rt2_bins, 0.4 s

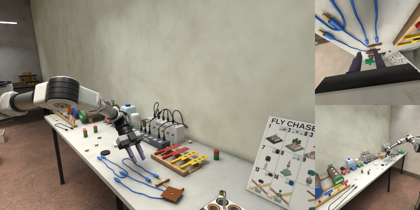R 694 -291 80, 1 -71 -71, 100 1 0, 34. Base. Camera 264 -1000 504, 60 77 -22, 79 -62 -4

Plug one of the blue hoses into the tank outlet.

0 131 92 97 128 128 125 190 128 128 128
